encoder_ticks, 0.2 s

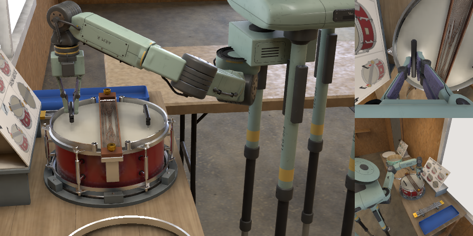R joints -56 111 72 85 70 109 59, 732 91 1034, 0 1 -100, -100 8 0, 11. Torso joints 593. Base. Camera 825 1581 1658, -23 -88 -41, -97 25 1
1408,3315,2869,3010,2839,3286,2724,11,593,0,0,2048

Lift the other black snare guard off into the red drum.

1406,3300,2874,3030,2850,3270,2737,6,593,0,0,2048
